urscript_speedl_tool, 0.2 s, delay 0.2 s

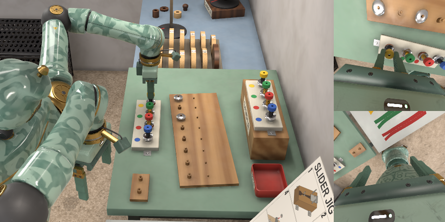R -157 784 779, 0 100 0, -32 0 -95, 110. L -48 942 1331, 0 100 0, -2 0 -100, 24. Base. Camera 1014, 0 61 79, 100 -1 0

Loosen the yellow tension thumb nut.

speedl(in_tool([0.000, 0.000, 0.000, 0.00, 0.00, 0.00]), a=5) # right
rq_move(0) # right
speedl(in_tool([0.001, -0.001, 0.005, 0.00, 0.00, -2.07]), a=5) # left
rq_move(231) # left
set_base([0.000, 0.000, 0.00])
